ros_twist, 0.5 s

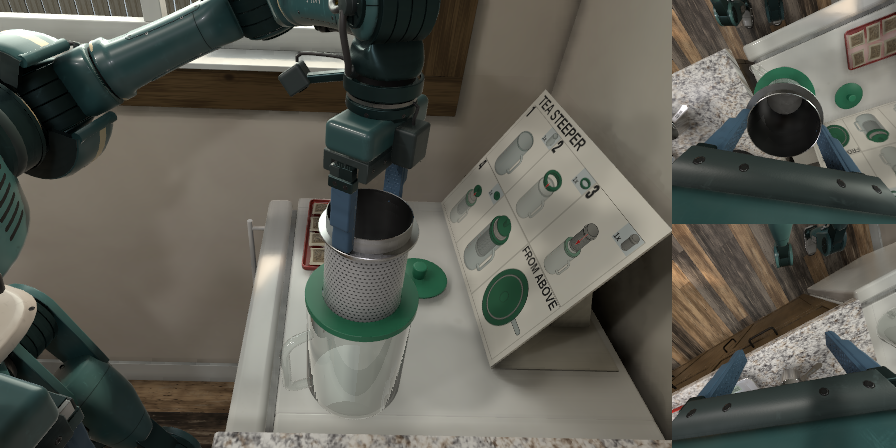R 371 -190 250, 0 0 -100, 0 100 0, 110. L 497 169 294, 0 -1 -100, 30 95 -1, 90. Base. Camera 570 -236 592, -21 77 -61, 96 29 4

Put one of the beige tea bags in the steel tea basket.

right_twist: {linear: {x: 0.000, y: 0.000, z: 0.000}, angular: {x: 0.00, y: 0.00, z: 0.00}}
right_gripper: {position: 0.110}
left_twist: {linear: {x: 0.000, y: -0.002, z: -0.157}, angular: {x: 0.00, y: 0.00, z: 0.02}}
left_gripper: {position: 0.080}
cmd_vel: {linear: {x: 0.000, y: 0.000}, angular: {z: 0.000}}
